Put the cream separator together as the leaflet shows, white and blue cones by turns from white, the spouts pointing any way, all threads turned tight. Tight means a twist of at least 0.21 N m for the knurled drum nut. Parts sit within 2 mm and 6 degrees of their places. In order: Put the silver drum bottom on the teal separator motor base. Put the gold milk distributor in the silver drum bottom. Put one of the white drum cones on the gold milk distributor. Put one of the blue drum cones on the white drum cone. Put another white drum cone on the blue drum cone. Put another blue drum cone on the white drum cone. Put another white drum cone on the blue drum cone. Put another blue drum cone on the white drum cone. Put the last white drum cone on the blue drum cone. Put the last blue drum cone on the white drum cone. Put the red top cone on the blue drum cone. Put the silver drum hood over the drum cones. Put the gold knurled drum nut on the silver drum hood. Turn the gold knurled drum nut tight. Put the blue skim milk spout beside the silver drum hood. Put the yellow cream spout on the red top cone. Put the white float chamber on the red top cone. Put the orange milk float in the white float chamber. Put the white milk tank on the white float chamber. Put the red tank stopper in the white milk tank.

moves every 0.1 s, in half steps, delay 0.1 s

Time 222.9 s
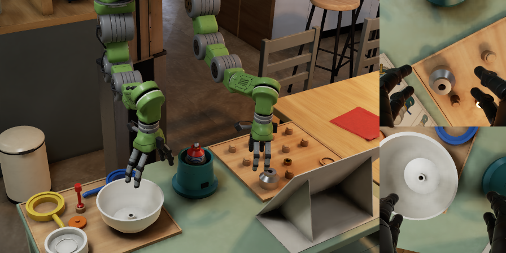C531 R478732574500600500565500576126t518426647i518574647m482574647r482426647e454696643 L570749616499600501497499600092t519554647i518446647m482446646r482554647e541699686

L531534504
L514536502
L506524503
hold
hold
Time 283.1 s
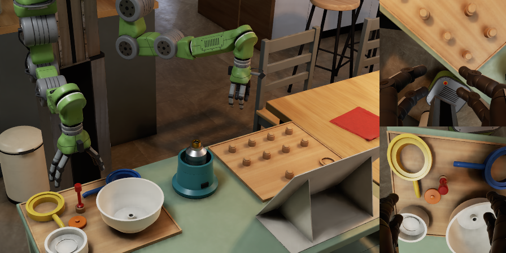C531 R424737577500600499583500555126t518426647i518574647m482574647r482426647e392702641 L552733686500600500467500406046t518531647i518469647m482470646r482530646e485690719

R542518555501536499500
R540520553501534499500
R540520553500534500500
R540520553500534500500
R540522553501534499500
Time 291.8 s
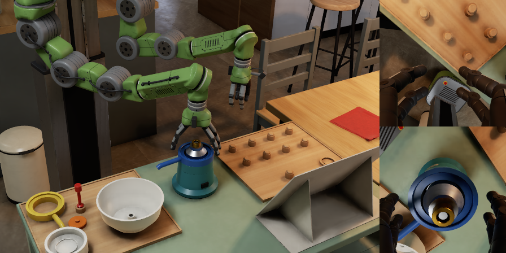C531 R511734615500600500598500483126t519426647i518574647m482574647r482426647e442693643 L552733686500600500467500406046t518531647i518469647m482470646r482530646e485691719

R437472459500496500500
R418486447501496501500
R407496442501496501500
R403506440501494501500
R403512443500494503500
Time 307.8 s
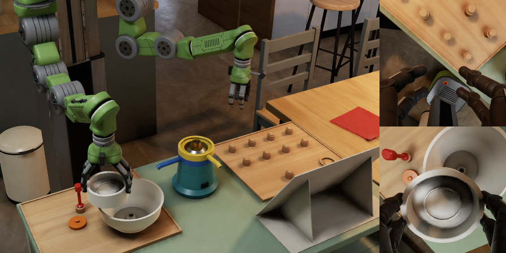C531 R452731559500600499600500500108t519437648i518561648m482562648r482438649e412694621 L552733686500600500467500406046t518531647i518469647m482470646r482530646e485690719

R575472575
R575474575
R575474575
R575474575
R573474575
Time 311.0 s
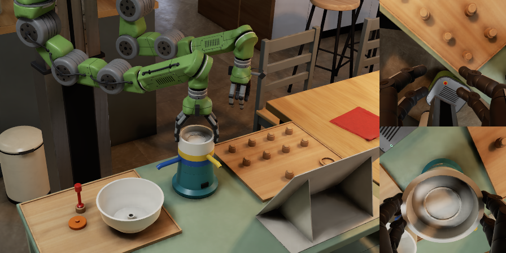C531 R512727616500600500600500500111t518435647i518563648m482564648r482437648e444688643 L552733686500600500467500406046t518531647i518469647m482470646r482530646e485690719

Rt500504501i500494501m500494501r500506501
Rt500499500i500501500m500501500r500499500
Rt500499500i500501500m500501500r500499500
Rt500499500i500501500m500501500r500498500
Rt500498500i500502500m500502500
Rt500494500i500505500m500505500r500495500
Ri500506500m500506500r500494500
Rt500497499i500504499m500504499r500496499
Ri500502499m500501499
R496496502
R494478500i500501499r500499499
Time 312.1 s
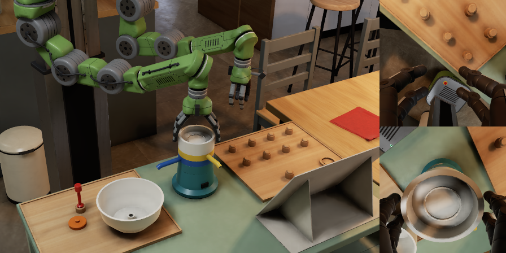C531 R512726616500600500600500500125t518429647i518570647m482570647r482430647e444688643 L552733686500600500467500406046t518531647i518469647m482470646r482530646e485690719

R491460498
R486460492500502500500
R475470488500504500500i500501500m500501500
R454482474500510500500
R430490458501516501500
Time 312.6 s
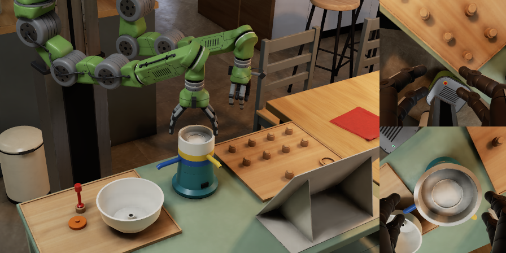C531 R507718612501600499600499496126t518429646i518571647m482571647r482429647e440683642 L552733686500600500467500406046t518531647i518469647m482470646r482530646e485690719

R414496448501518501500
R406500443501520501500
R404506442500520503500
R406514443500520503500
R408522443500520503500
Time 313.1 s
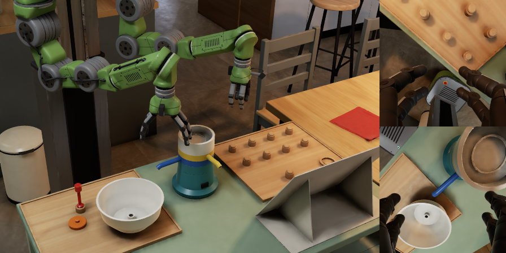C531 R483719598501600500598499478126t518429646i518571647m482571647r482429647e423685638 L552733686500600500467500405046t518531647i518469647m482470646r482530646e485690719

R410528444500520500500
R410530444500520500500
R410532444500520503500
R410532444500520503500
R410530444499520501500
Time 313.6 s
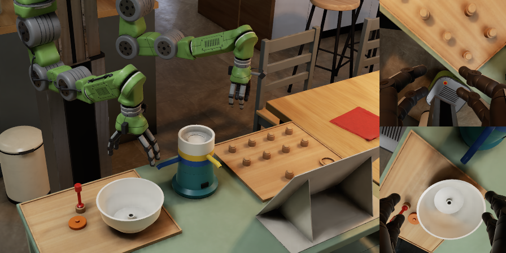C531 R459727583501600500592499460126t518429646i518571647m482571647r482429647e410693635 L552733686500600500467500405046t518531647i518469647m482470646r482530646e485690719

R409530446499520501500
R410530447501520501500
R411530446501520501500
R411528446499520501500
R411530446499518501500
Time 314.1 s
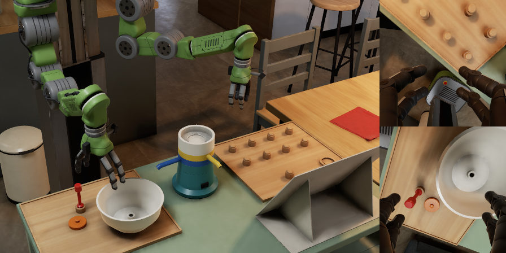C531 R435736567501600500582500443126t518429646i518571647m482571647r482429647e399700630 L552733686500600500467500406046t518531647i518469647m482470646r482530646e485690719

R416530450499518501500
R435528462499514501500
R455530475499510501500
R475532485
R488534495499502499500
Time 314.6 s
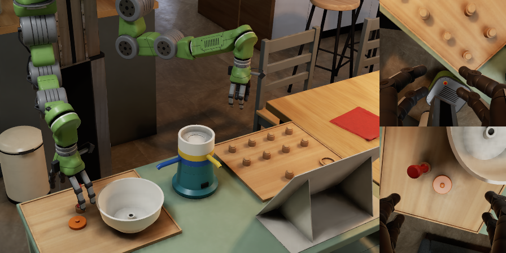C531 R420745558500600500576500435126t518429646i518571647m482571647r482429647e394707626 L552732686500600500467500406046t518531647i518469647m482470646r482530646e485690719

R494522500
hold
hold
R499500501
R499500501
R500508503t500506500i500495500m500495500r500505500
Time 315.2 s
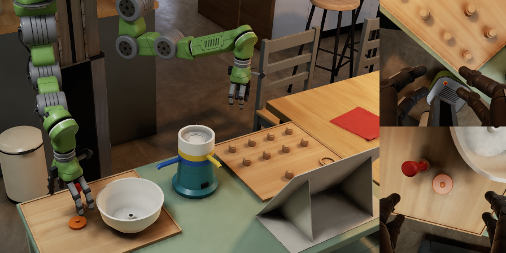C531 R419748558501600500575499434126t518429646i518571647m482571647r482429647e393709626 L552732686500600500467500406046t518531647i518469647m482470646r482530646e485690719

R503526506t500512500i500489500m500489500r500511500e502510504
R505544507t500511500i500489500m500489500r500511500e499516510
R505558507t500508500i500489500m500490500r500511500e500530511 Le501498499
R505564507t500505500i500489500m500490500r500511500
R505562507t500504500i500489500m500490500r500511500
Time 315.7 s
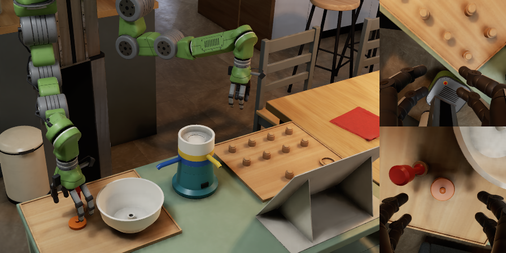C531 R420759559500600500575500434098t518443647i518557647m482557647r482444647e393715629 L552733686500600500467500406046t518531647i518469647m482470646r482530646e485690719

R502554507499500501500t500505500i500489500m500490500r500511500
R502544507t500507500i500489500m500489500r500511500
R503530506t500508500i500489500m500489500r500511500
R502520504t500509500i500488500m500489500r500512500
R500510503t500509500i500488500m500488500r500512500
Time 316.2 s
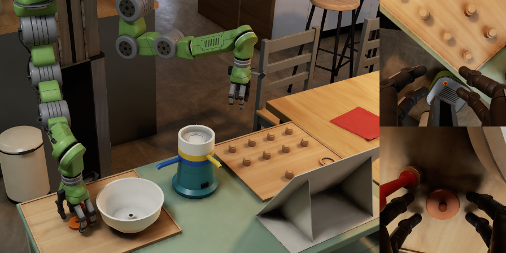C531 R421771560499600500575500434070t518453647i518540647m482541647r482461647e393721631 L552732686500600500467500406046t518531647i518469647m482470646r482530646e485690719

Rt500508500i500489500m500488500r500511500
Rt500510500i500494500m500494500r500506500
Rt500512500i500496500m500494500r500504500
Rt500501500i500497499m500497499r500503499
Rt500500499i500492498m500492498r500509498
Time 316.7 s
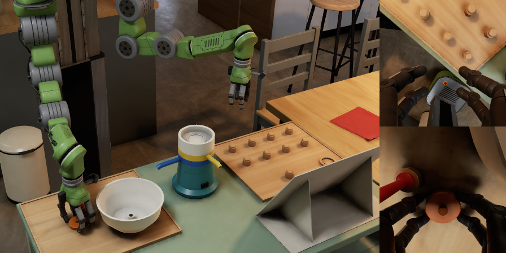C531 R421772560500600500575500434044t518469647i518529647m482529647r482471647e393721631 L552733686500600500467500406046t518531647i518469647m482470646r482530646e485690719

Rt500501499i500489497m500489497r500512497
hold
hold
Ri500491498
hold
hold
Rr500513497
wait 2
R501476501
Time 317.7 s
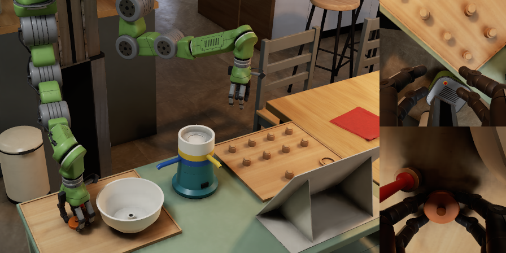C531 R421772560500600500575500434041t518469646i518526646m482526646r482470647e393721631 L552732686500600500467500406046t518531647i518469647m482470646r482530646e485690719

R501450501
R499424501
R499408504
R506402505
R515408511
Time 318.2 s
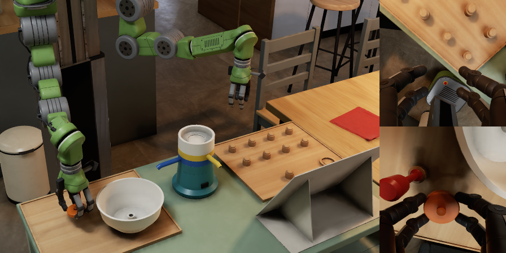C531 R422752560500600499575499434041t518469646i518526646m482526646r482470647e394712629 L552732686500600500467500406046t518531647i518469647m482470646r482530646e485690719

R538426524
R561444540
R579456550
R584462556
R586466557
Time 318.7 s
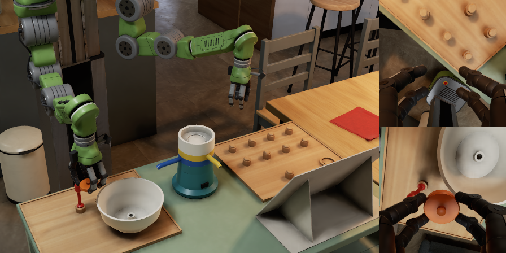C531 R439737571499600499575500434041t518469646i518526646m482526646r482470647e401702632 L552733686500600500467500406046t518531647i518469647m482470646r482530646e485690719

R589466557
R589466557
R587466556
R586466557
R587466556i500492498
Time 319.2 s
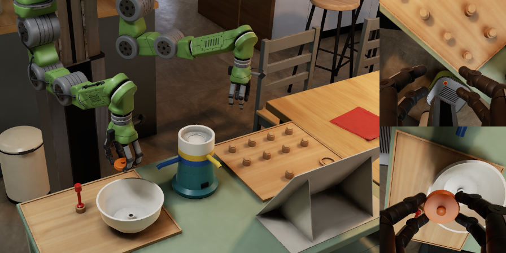C531 R461729584499600499575500434041t518469646i518526646m482526646r482470647e412693636 L552733686500600500467500406046t518531647i518469647m482470646r482530646e485690719

R589466557
R587466559
R586466557
R586468554
R587474556
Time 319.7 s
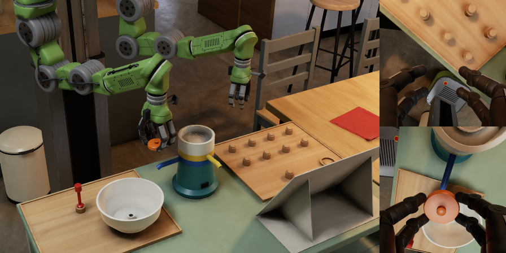C531 R486720600499600500575501434041t518469646i518526646m482526646r482470647e427684639 L552733686500600500467500406046t518531647i518469647m482470646r482530646e485690719

R589482557
R583490555
R574496549
R555506537
R534512523
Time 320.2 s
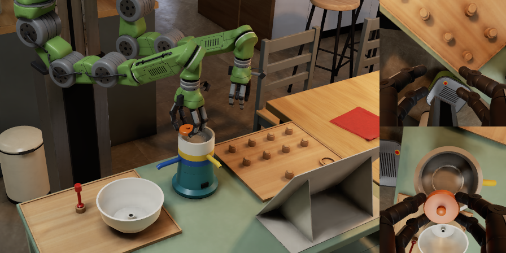C531 R510718615498600500575501434041t518469646i518526646m482526646r482470647e444681642 L552733686500600500467500406046t518531647i518469647m482470646r482530646e485690719

R513510509
hold
hold
R496500499500500497500
hold
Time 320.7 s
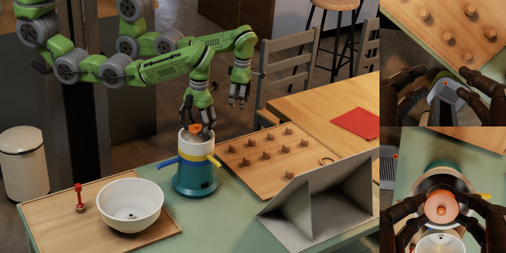C531 R513719616500600500575500434041t518469646i518526646m482526646r482470647e445683643 L552733686500600500467500406046t518531647i518469647m482470646r482530646e485690719

hold
hold
Re492454503
R494498500
R493498499
hold
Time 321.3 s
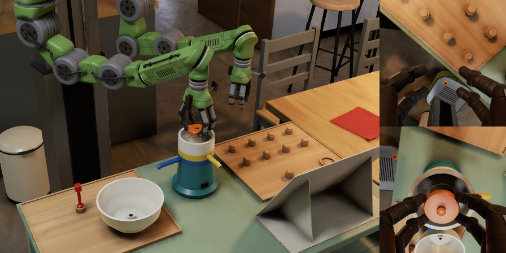C531 R512719616500600500575500434041t518469646i518526646m482526646r482470647e445684643 L552733686500600500467500406046t518531647i518469647m482470646r482530646e485690719

hold
Re492454503
Re492454503
R496498502
hold
R496500502
R497506500
R496514499
R496520499e500510497
R497524500e500510497
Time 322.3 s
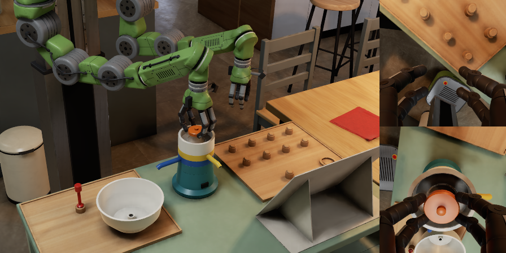C531 R512722615500600500575500434041t518469646i518526646m482526646r482470647e444686643 L552733686500600500467500406046t518531647i518469647m482470646r482530646e485690719

R497520500e500510497
R496514502e500508497
Re503502500
hold
hold
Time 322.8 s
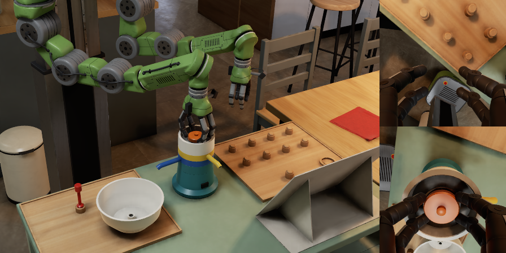C531 R512726616500600500575500434041t518469646i518526646m482526646r482470647e444687643 L552733686500600500467500406046t518531647i518469647m482470646r482530646e485690719

hold
R496498499
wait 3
Ri500496499m500496499r500507499
Rt500501500i500499500m500499500r500501500
Rt500499500i500501500m500501500r500499500
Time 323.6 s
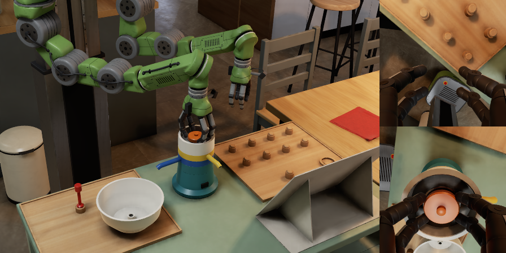C531 R512726615500600500575500434042t518469646i518526646m482527646r482470647e444687643 L552733686500600500467500406046t518531647i518469647m482470646r482530646e485690719

Rt500498500i500502500m500502500r500499500
Rt500497500i500502500m500502500r500498500
Rt500497500i500503500m500503500r500498500
Rt500499500
Ri500505500m500505500r500498499
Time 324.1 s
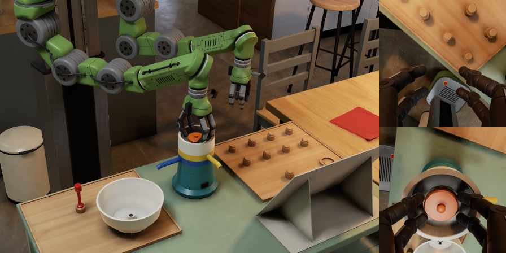C531 R512726615500600500575500434048t518465646i518530646m482530646r482467647e444687643 L552733686500600500467500406046t518531647i518469647m482470646r482530646e485690719

R496488499
R494468497
R490460493m500502500
R482468487
R466478472501502501500
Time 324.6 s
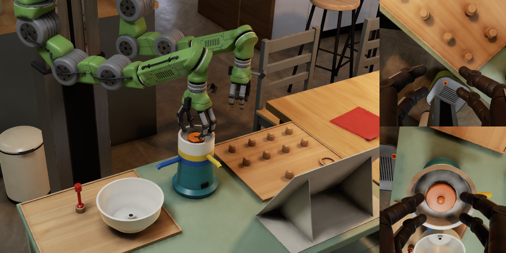C531 R511719614500600499575499434052t518466646i518534646m482534646r482466646e443683642 L552733686500600500467500406046t518531647i518469647m482470646r482530646e485690719

R446488450
R431498434
R425510425
R425522425
R426534427
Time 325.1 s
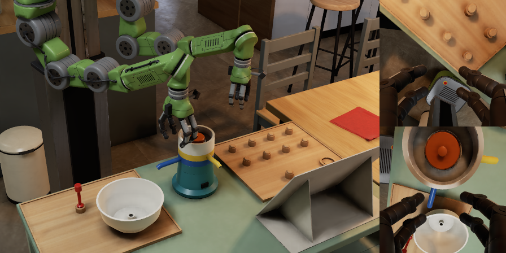C531 R494721596500600500575500434052t518466646i518534646m482534646r482466646e432685635 L552733686500600500467500406046t518531647i518469647m482470646r482530646e485690719

R426540430
R428540431
R428540428
R428542428
R426542430
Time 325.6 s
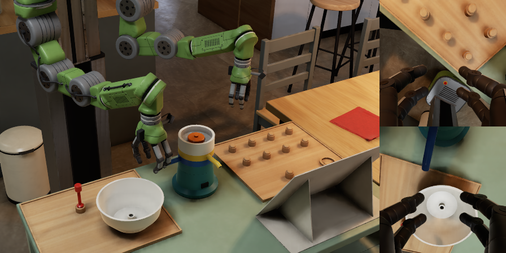C531 R474732577500600501575500434052t518466646i518534646m482534646r482465646e422694627 L552733686500600500467500405046t518531647i518469647m482470646r482530646e485690719

R428540431
R438540440
R454536455
R469536472
R482538487
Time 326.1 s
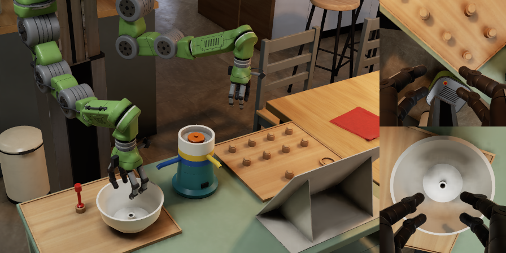C531 R460743562500600501575500434052t518466646i518534646m482534646r482465646e415701621 L552732686500600500467500405046t518531647i518469647m482470646r482530646e485690719

R493530496
R497514500
hold
hold
hold
hold
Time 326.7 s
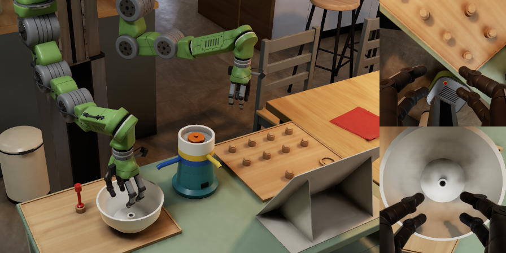C531 R459747562500600500575500434052t518466646i518534646m482534646r482465646e414704621 L552733686500600500467500406046t518531647i518469647m482470646r482530646e485690719

hold
R500498503
hold
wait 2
R499528501
R497562500
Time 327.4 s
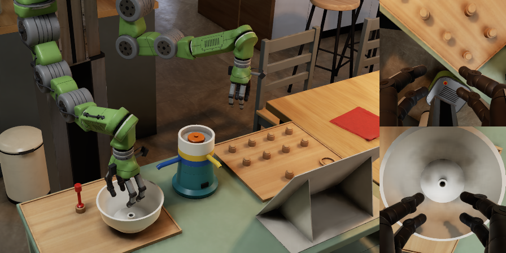C531 R460749562500600500575500433052t518466646i518534646m482534646r482465646e414705622 L552732686500600500467500406046t518531647i518469647m482470646r482530646e485690719

R497582500
R497582500
R499568501499498499500
R499546501
R499522501
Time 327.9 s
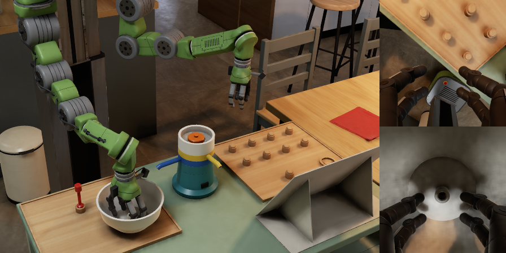C531 R460769562500600500575501434052t518466646i518534646m482534646r482465646e413713623 L552733686500600500467500406046t518531647i518469647m482470646r482530646e485690719

hold
hold
hold
Rt500505500i500495500m500495500r500505500
R496500502t500510500i500489500m500489500r500511500
Rt500511500i500489500m500488500r500512500
